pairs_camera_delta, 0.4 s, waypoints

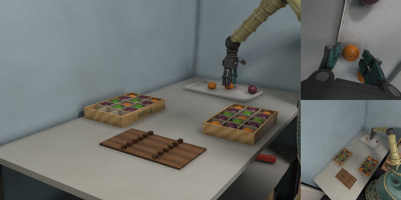R 466 -106 2212, -3 96 27, -62 20 -76, 61. Base. Camera 1321, 3 -96 -28

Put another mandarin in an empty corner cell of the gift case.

position x=+0 y=+0 z=+0 grip=-19 | base forward=+0 left=+0 turn_left=+0.0
